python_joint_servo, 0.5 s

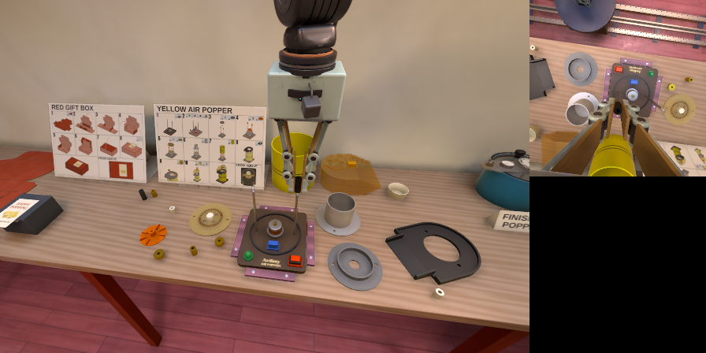R joints -30 28 112 0 40 -149, 619 345 204, 0 0 -100, 0 100 0, 14. Torso joints 52. Base. Camera 202 349 545, 77 13 -62, 14 -99 -3
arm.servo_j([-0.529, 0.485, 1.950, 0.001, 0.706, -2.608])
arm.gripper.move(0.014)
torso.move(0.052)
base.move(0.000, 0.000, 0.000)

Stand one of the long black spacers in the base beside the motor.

arm.servo_j([-0.531, 0.502, 1.961, 0.001, 0.677, -2.607])
arm.gripper.move(0.000)
